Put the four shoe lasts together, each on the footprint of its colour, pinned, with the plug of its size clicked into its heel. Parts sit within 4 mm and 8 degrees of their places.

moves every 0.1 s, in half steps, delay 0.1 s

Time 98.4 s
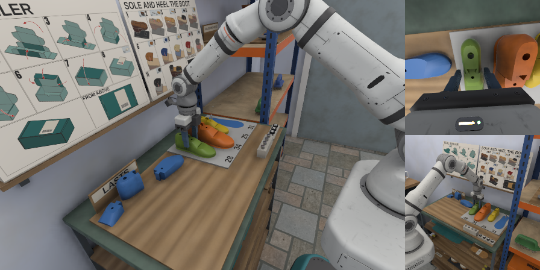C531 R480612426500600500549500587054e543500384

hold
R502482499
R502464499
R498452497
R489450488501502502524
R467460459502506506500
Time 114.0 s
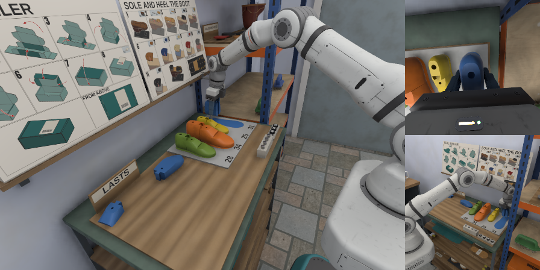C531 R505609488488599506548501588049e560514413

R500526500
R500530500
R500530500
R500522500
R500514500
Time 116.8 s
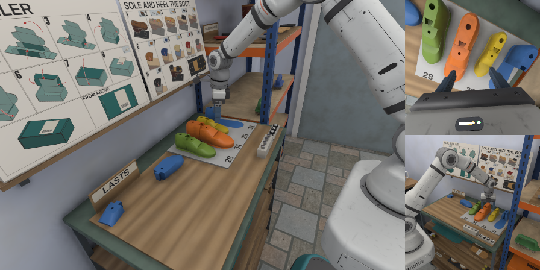C531 R506598447491600502496498600079e564488391

R458502386502446496500
R440502394502446496500
R424502402502446496500
R411506415503448498500
R402506427503450498500
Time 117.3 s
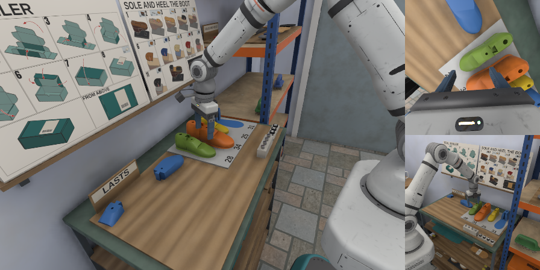C531 R491599418494600501448496585079e558484377

R396510433503450498500
R396516436504452499500
R406528443503458501500
R421538452503464501500
R450542469503478501500
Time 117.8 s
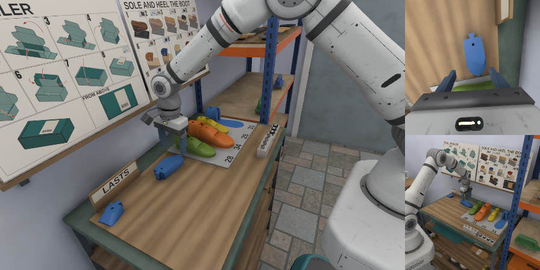C531 R465604401495600502417495555079e542494369

R475536485501490502500
R493518497
hold
hold
R502500499
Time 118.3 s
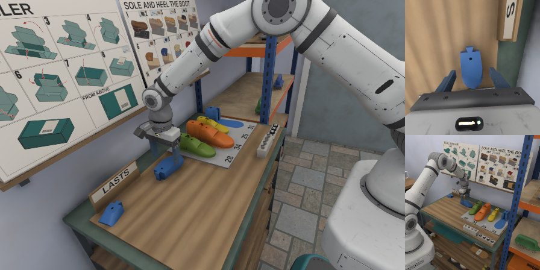C531 R460610398494600503413494548079e535500368

R500502500
R500510500
R502520499
R502534499
R500544500
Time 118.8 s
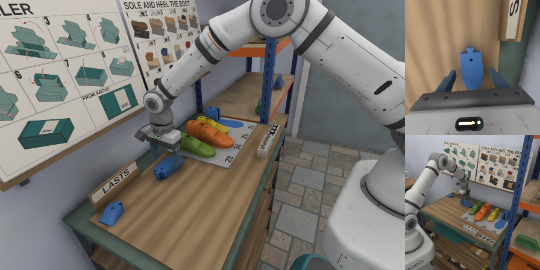C531 R460614397494600503413494548079e535501368

R500538500
R500524500
R500510500
hold
hold
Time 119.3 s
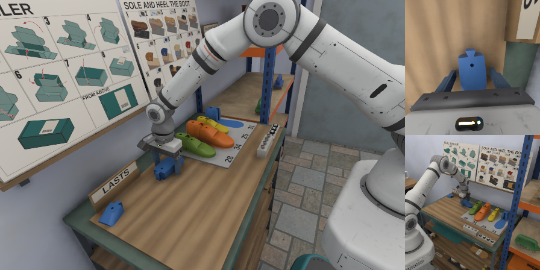C531 R460621397494600503413494548079e532505369

R502498499500500500460
R500498500500500500460
R500500500500500500460
R500500500500500500460
R500500500500500500460
R500498500500500500490
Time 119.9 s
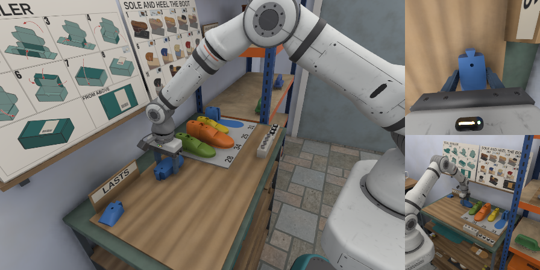C531 R460621397494600503413494548063e532505369

R500498500500500500490
R500500500500500500490
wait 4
R502484499
R503464501
R505442504501502502500
R512428511501506502500
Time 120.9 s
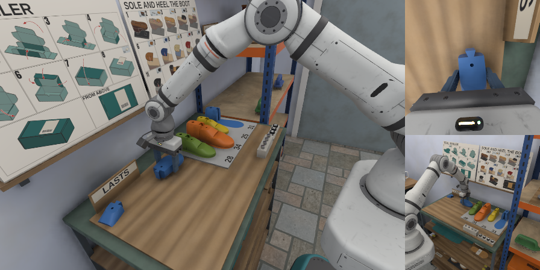C531 R460617397494600503413494548062e533503369

R539432529501520502500
R565444550501534502500
R583460565502542503500
R590472572504546502500
R594482574504550502500
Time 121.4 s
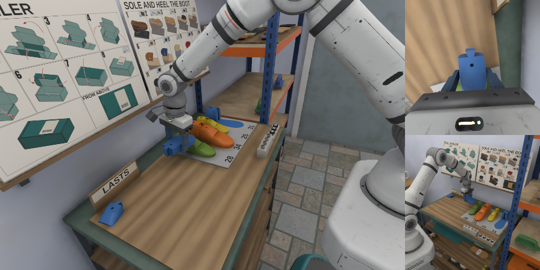C531 R475601409493600506429491570062e549488372

R593486577505550504500
R590490582507552503500
R584490588506552501500
R577492595506552501500
R570494600506554501500
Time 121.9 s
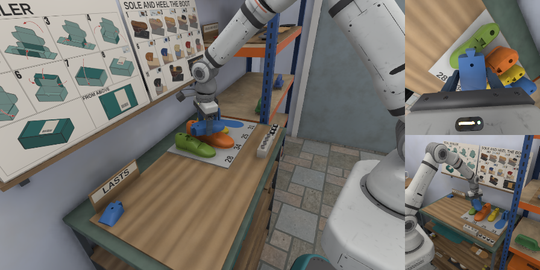C531 R497599429494599513466486593062e559483377

R562496605506554498500
R555496610506554498500
R549498612507554500500
R547500611507552500500
R539504604506550498500
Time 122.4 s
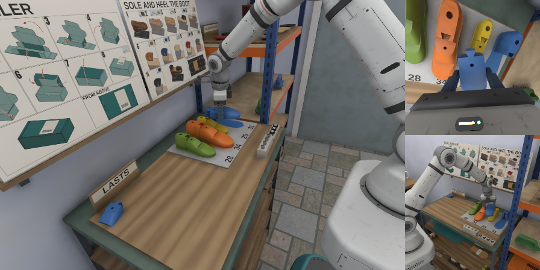C531 R513598458503598519515481597062e564488390

R533508591505544497500
R524512564505530497500
R515512536503516498500
R507506514502508499500
hold
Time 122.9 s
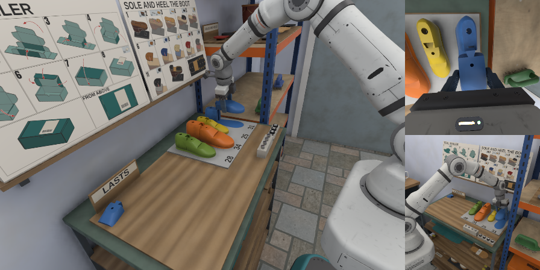C531 R522601479512597520547476585062e563498402

hold
R499498498
hold
hold
R499502498
R499506498
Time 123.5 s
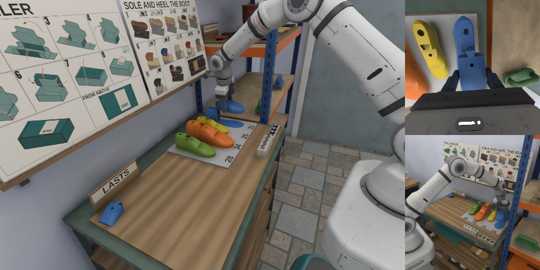C531 R522601479512597521547476585062e563498402

R499506498500498500500
R499502498
R498502497
R498502497498500501500
R499504498492500506500
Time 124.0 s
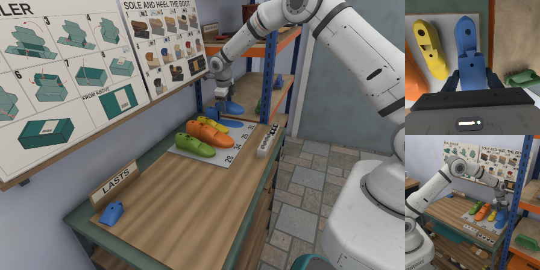C531 R521602479512597520547476585062e563499402

R501504502486500507500
R502506503482500510500
R501508502482500510500
R501506502488500508500
R500508500493500505500
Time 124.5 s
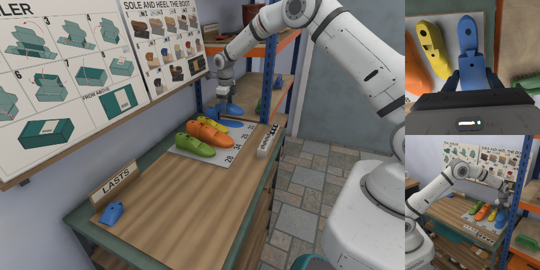C531 R521605479504600507548492587062e564502406

R499516498
R502530499
R502540499
R500544500
R500540500
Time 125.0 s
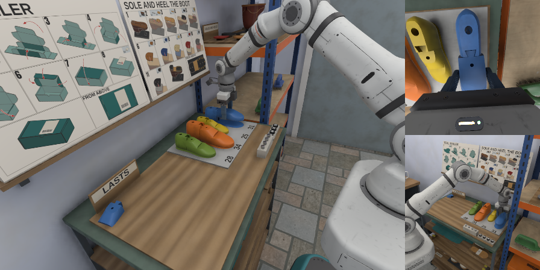C531 R521612479503600505548494587062e564505409

R500532500
R500520500
R500510500
R502504499
hold
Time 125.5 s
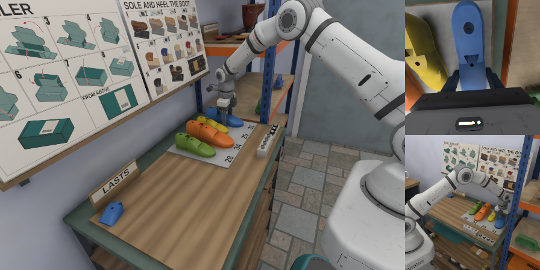C531 R521619479503600506548494587062e562509411

hold
R500500500500500500510
hold
hold
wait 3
R502484499
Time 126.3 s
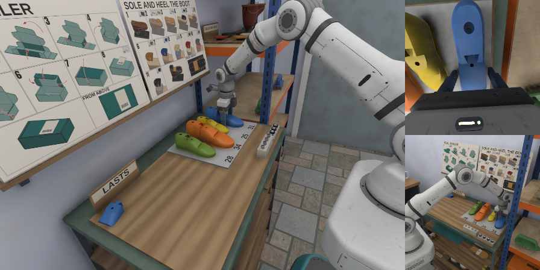C531 R521619479503600506548494587072e562509411

R502464499
R500442500
R499432498500502500485
R497446485500504500500
R493466468498508501500
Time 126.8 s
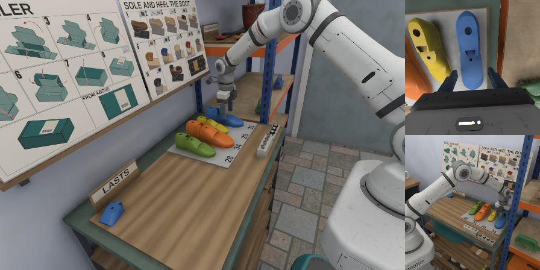C531 R521608479503600506549494587072e564504408

R483482436498516504500
R475488406499526506500
R471492387500530507500
R471496379498532508500
R470498378497534507500
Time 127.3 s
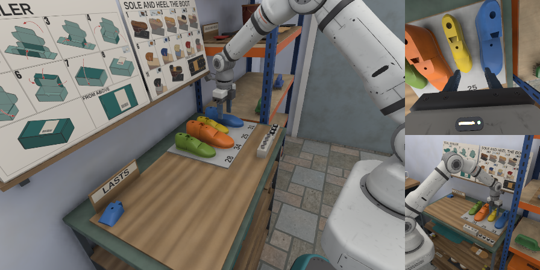C531 R516603460500600505564496577057e564492396

R468498379498534508500
R468500379500532507500
R467500380500532507500
R461500382500532507500
R454500386501534509500
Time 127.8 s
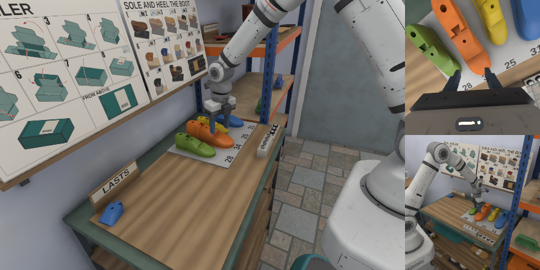C531 R508602427495600506584501554057e563481379

R443500391501534509500
R435500397501534509500
R425502404503534508500
R416502409502532506500
R408504418502532506500
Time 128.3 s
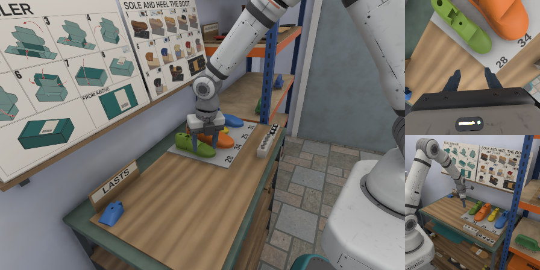C531 R492603398491599511597506525057e557479363

R402504424505532507500
R400504428505530507500
R397502430505530507500
R398504432505530507500
R398504432505530507500
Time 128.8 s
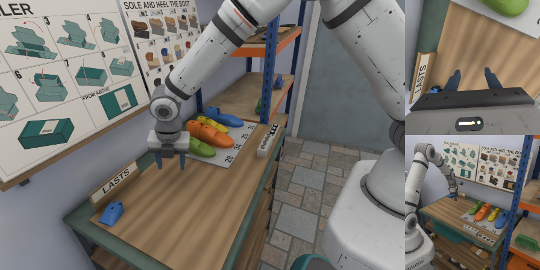C531 R465604377490598518599511496057e542488352

R399506433505530504500
R402512434505528504500
R408524437505526504500
R418532444505524504500
R446536464505516504500
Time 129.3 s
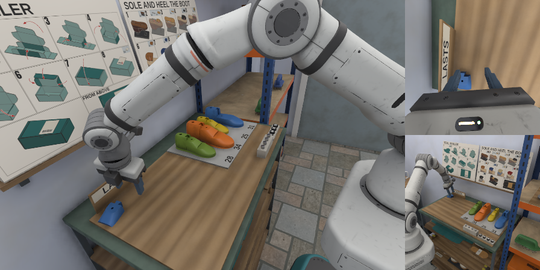C531 R438607359493596526594515470057e525508341

R474532484
R492516496499502503500
hold
R498500501
hold
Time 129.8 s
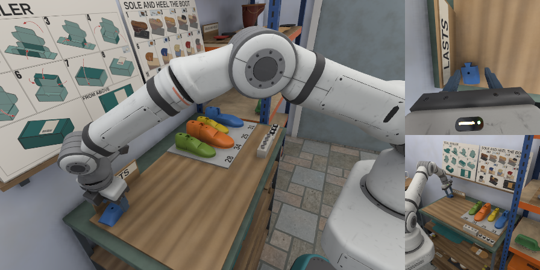C531 R431614353494596528591517463057e519519338

R498498501
R493494505
R488492508
R488502508
R491514504
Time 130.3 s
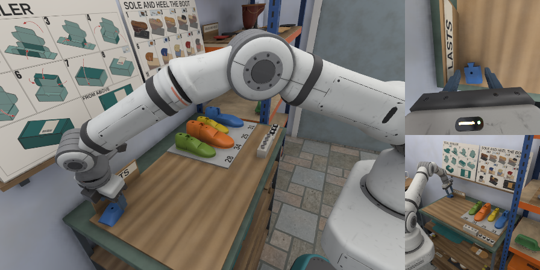C531 R429613355494596528591517463057e518520339

R494524502
R498526501500498500500
R501524502
R500520500
R499512498
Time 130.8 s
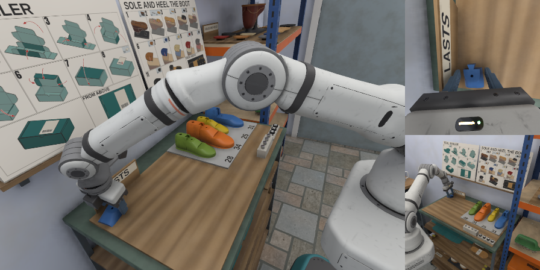C531 R428619355494596528592517464057e517524339

hold
hold
R502498499500500500460
R500500500500500500460
R500500500500500500460
R501500502500500500460
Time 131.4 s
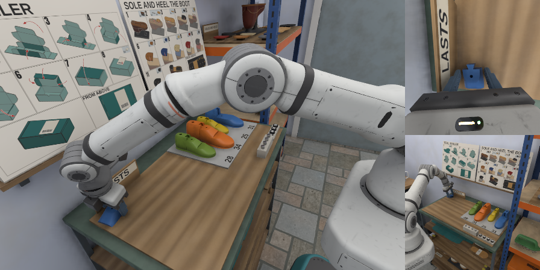C531 R428620355494596528592517464051e516525339

R501498502500500500460
R500498500500500500490
R499498498500500500490
R502500499500500500490
hold
hold
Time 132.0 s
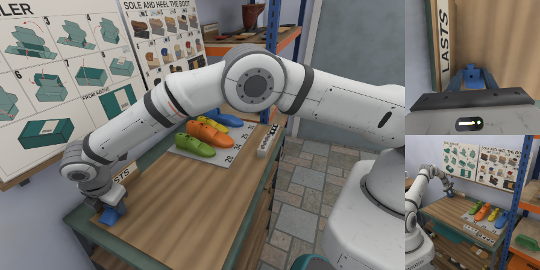C531 R428620355494596528592517464047e516525339

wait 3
R502494503500498500500
R510488510500496500500
R529480531499488498500
R546478553501478497500
R561472572499470496500
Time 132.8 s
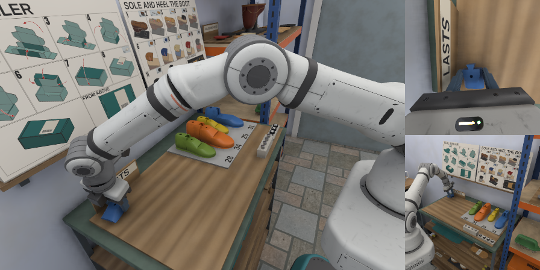C531 R431618358493596528593516468047e518520341

R571470583499466496500
R575468589499464496500
R575470592499464496500
R570472595499466496500
R568474596501468494500
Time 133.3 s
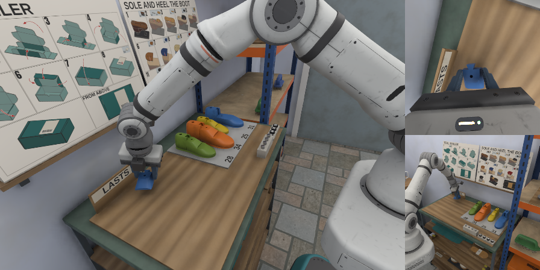C531 R449610380487596524599513499047e532500353

R568474599501470494500
R566476600501470494500
R565476599501468494500
R565476599502468496500
R565476599502470496500
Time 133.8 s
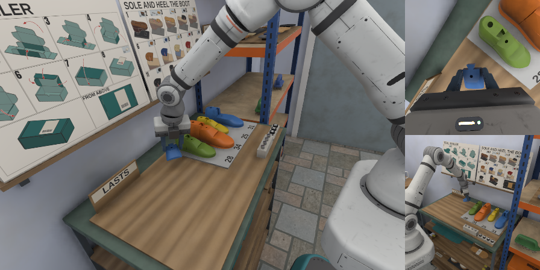C531 R467603407485597520596509528047e544490367

R568476599502470496500
R565476599502468496500
R565476599502468496500
R566478600502468496500
R564482601503470498500
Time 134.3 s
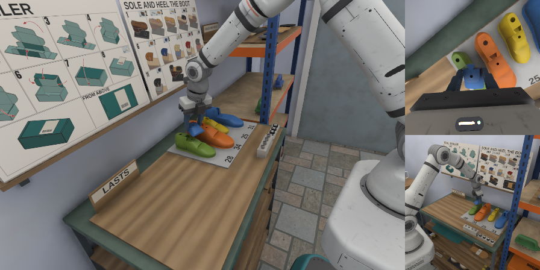C531 R485597434482597516583506555047e556486379

R563492603503470498500
R561500604505470497500
R562510605505470497500
R559514605503472498500
R555518598503474498500
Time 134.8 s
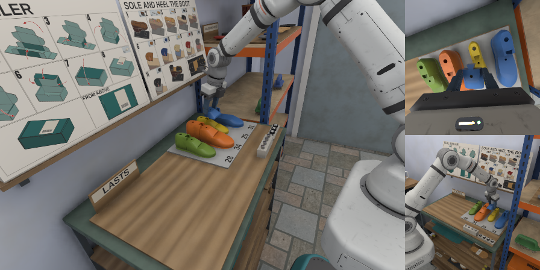C531 R502596463480597513565503576047e565490394

R549516590503476498500
R537512565503482498500
R523508540502488499500
R510502518
hold
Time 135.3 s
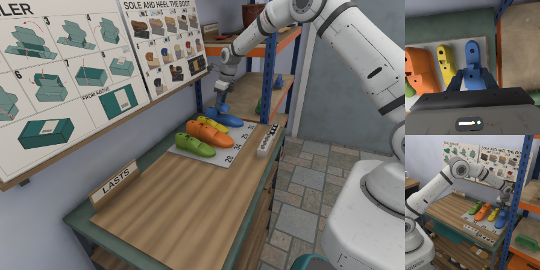C531 R513600483479597511549501587047e569499407

hold
hold
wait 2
R502502499
R502506499
R502506499
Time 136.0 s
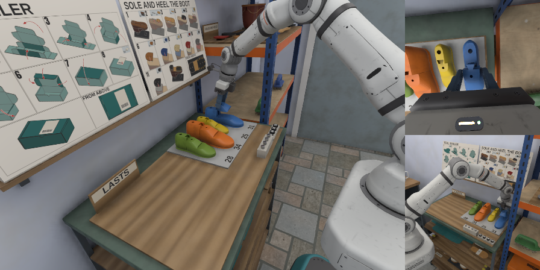C531 R513600484479597511549501587047e569499407

R499504498
R498502497
R498504497
R499504498493500505500
R501506502485500510500
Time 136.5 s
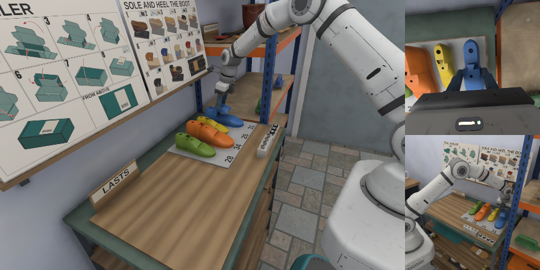C531 R513602483479597510549502587047e569500408

R502508503481500511500
R501510502482500510500
R501508502488500508500
R501508502493500505500
R500518500
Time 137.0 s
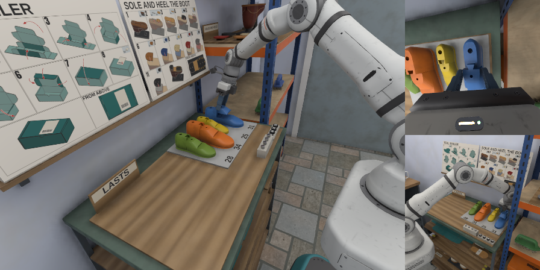C531 R513604484471596497548517586047e570505412

R500528500500502500500
R500528500
R500516500
R500506500
hold
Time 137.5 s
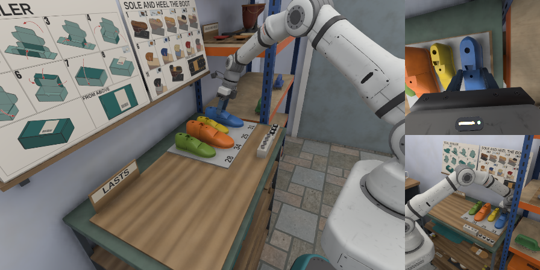C531 R513609484470595496548518586047e569508414

hold
R500500500500500500511
hold
hold
hold
R502500499
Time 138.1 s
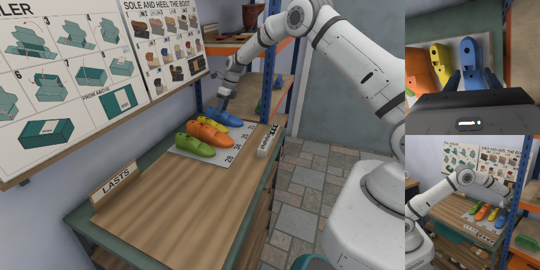C531 R513610484470595496548518586058e569508414

hold
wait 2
R500484500
R501468497
R507460486501492497500
R515462468499480496471
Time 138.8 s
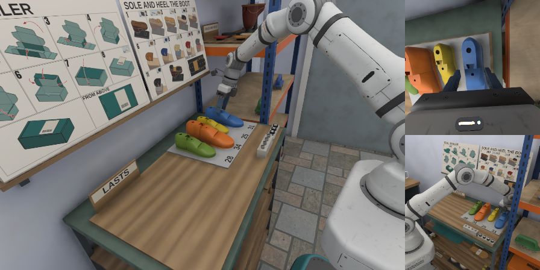C531 R514604483471596496547518587058e570505412

R529468439500462493500
R540478413503446491500
R549486394505436489500
R553492389507430488500
R556498390508428487500
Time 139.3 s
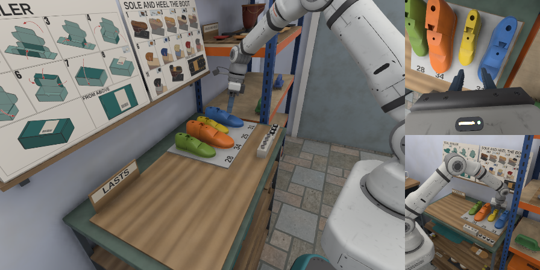C531 R525599460483598488500512599031e574489400

R554500388509428489500
R553502389509428492500
R552502392510428493500
R553506394513430494500
R550512396513432494500
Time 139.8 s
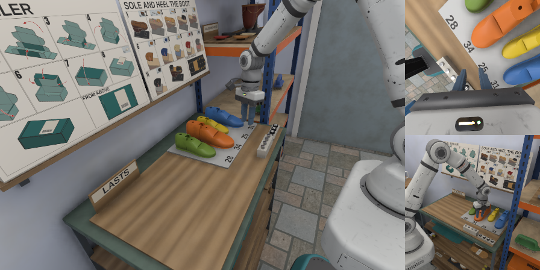C531 R538599433496600491444505582029e578477385

R544522405511438498500
R535532423509448499500
R523534453504468499500
R510532479502484499500
R503520493
